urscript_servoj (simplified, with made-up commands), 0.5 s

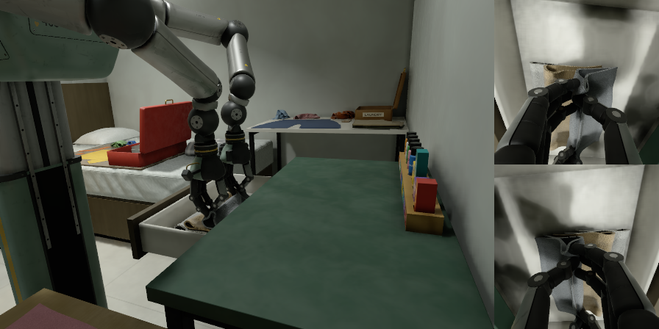R joints 74 -16 -116 78 -66 -11 4, 356 142 804, 0 0 -100, -100 -1 0, 0, tips 0 -4 142, 23 2 144, 0 14 148, -23 2 144. L joints 79 59 -123 115 -52 -22 -39, 355 308 803, -1 0 -100, 100 1 -1, 2, tips 0 6 143, 23 -4 144, 0 -13 148, -23 -5 145. Torso joints 824. Base. Camera 774 -521 1121, -41 88 -25, 91 41 -5
right: servoj([1.2884, -0.2741, -2.0277, 1.3599, -1.1449, -0.1938, 0.0711])
right: rq_move(254)
right: set_thumb([0.000, -0.004, 0.142])
right: set_index([0.023, 0.002, 0.144])
right: set_middle([0.000, 0.014, 0.148])
right: set_ring([-0.023, 0.002, 0.144])
left: servoj([1.3729, 1.0265, -2.1534, 2.0130, -0.9073, -0.3910, -0.6784])
left: rq_move(251)
left: set_thumb([0.000, 0.006, 0.143])
left: set_index([0.023, -0.004, 0.144])
left: set_middle([0.000, -0.013, 0.148])
left: set_ring([-0.023, -0.005, 0.145])
set_torso([0.824])
set_base([0.000, 0.000, 0.0000])

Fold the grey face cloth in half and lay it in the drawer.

right: servoj([1.2485, -0.2835, -2.0477, 1.3983, -1.1406, -0.2441, 0.1179])
right: rq_move(255)
right: set_thumb([0.000, 0.005, 0.138])
right: set_middle([0.000, 0.001, 0.144])
right: set_ring([-0.023, 0.000, 0.143])
left: servoj([1.3017, 1.0587, -2.1429, 2.0471, -0.8735, -0.4572, -0.7006])
left: rq_move(255)
left: set_thumb([0.000, -0.003, 0.138])
left: set_index([0.023, -0.003, 0.144])
left: set_middle([0.000, -0.001, 0.143])
left: set_ring([-0.023, -0.003, 0.144])
set_base([0.000, 0.000, -0.0003])
